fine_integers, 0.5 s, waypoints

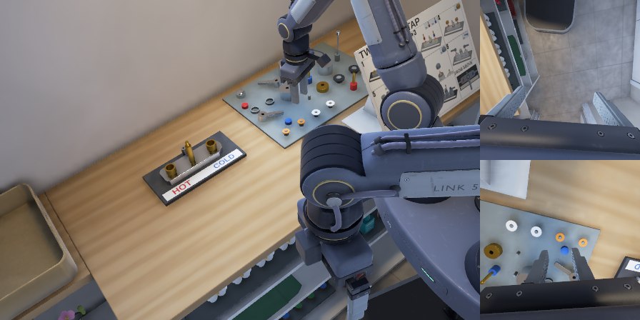R 163 -558 125, 0 1 -100, 83 56 0, 37. L 427 127 382, 0 0 -100, 0 100 0, 110. Base. Camera 591 428 974, -15 -69 -71, -93 35 -14
16324,-55779,12491,-14627,-27733,-78,3668,42716,12676,38192,0,-31400,-11,11000,0,0,0

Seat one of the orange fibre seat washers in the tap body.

16334,-55789,6184,-16587,-26673,38,3647,42724,12662,38187,1,-31409,-10,11000,7,-3,5
